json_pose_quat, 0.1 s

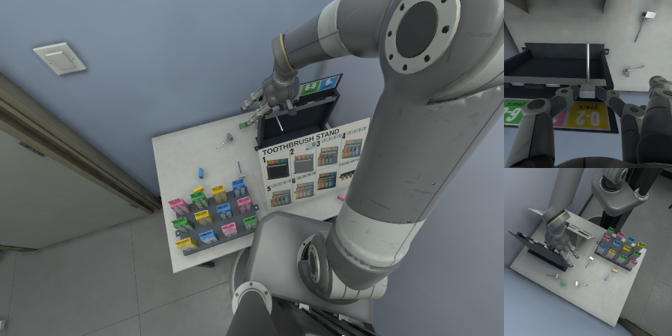R 543 217 265, 22 8 -97, -50 87 -4, 24, tips 0 -27 176, 30 111 168, 0 21 178, -30 111 168. Base. Head 14 64. Camera 0 171 881, 42 10 -90, 24 -97 0
{"arm": {"position": [0.543, 0.217, 0.265], "rotation": [0.115, -0.257, 0.959, 0.009], "gripper": 0.024, "thumb": [0.000, -0.027, 0.176], "index": [0.030, 0.111, 0.168], "middle": [0.000, 0.021, 0.178], "ring": [-0.030, 0.111, 0.168]}, "base": [0.000, 0.000, 0.000], "head": [0.243, 1.122]}

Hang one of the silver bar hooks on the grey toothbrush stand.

{"arm": {"gripper": 0.030, "thumb": [0.000, -0.030, 0.176], "middle": [0.000, 0.025, 0.178]}, "head": [0.242, 1.121]}
